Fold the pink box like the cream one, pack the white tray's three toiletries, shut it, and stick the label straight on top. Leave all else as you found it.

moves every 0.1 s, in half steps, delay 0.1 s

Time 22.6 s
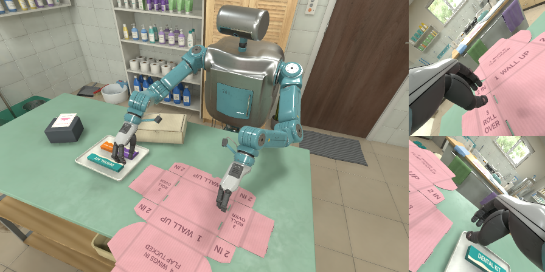C539 R436647395491598483457481412024t515528624i522567626m504566625e448629495 L526648349490598482546520587024t515473624i521434626m504434625e592632422

B496542498
B496535498
B497527499
B498518499
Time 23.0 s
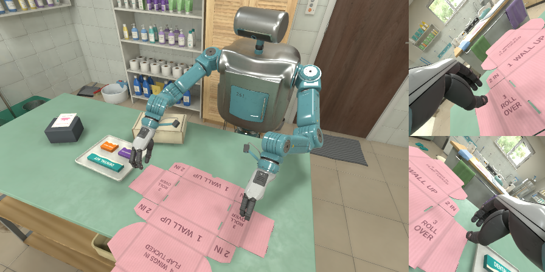C539 R451648390491598483457481412024t515528624i522567626m504566625e466629489 L540648343490598482546520586024t515473624i521434626m504434625e610632415

B499510499
hold
hold
hold
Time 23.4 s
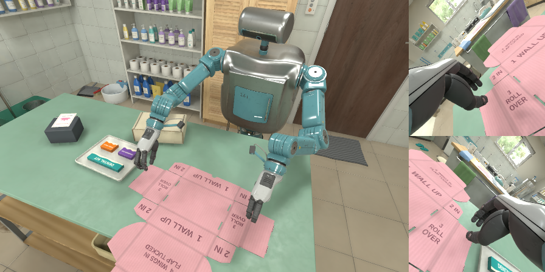C539 R455648389491598483457481412024t515528624i522567626m504566625e471629487 L545648341490598482546520586024t515473624i521434626m504434625e614632413

hold
hold
Re495494502
Re483480506
Re475470511
